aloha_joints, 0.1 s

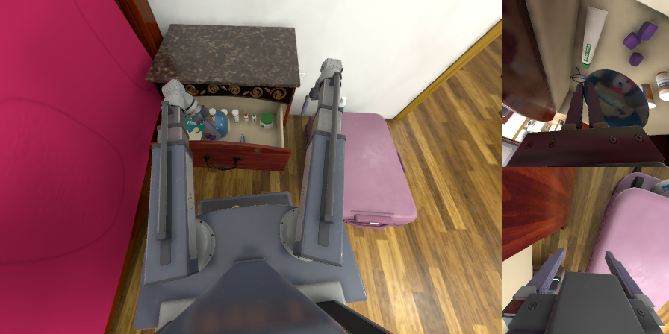R joints 20 90 118 0 -90 -20, 621 -378 90, 0 0 -100, 0 -100 0, 80. L joints 5 48 59 30 -105 -77, 504 94 129, -22 -51 -83, 93 15 -33, 8. Torso joints 208. Camera 22 -6 768, 43 -4 -90, -10 -99 0
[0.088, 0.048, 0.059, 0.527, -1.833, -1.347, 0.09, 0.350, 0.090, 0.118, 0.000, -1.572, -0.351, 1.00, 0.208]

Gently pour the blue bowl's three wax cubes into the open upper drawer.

[0.140, 0.051, 0.062, 0.616, -1.879, -1.380, 0.00, 0.350, 0.090, 0.118, 0.000, -1.572, -0.351, 1.00, 0.208]
